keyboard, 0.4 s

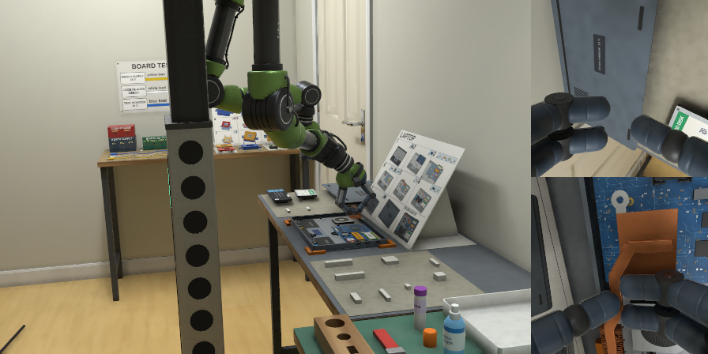R 257 476 1706, 17 99 3, -97 17 -17, 0, tips 0 -8 130, 12 9 130, -12 8 130. L 187 355 1991, 51 82 26, -83 55 -10, 14, tips 0 16 129, 12 -15 131, -12 -15 131. Base. Camera 1327, -1 20 98, 100 4 0

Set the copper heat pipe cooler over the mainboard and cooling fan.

R> a1 f12 w1 j1
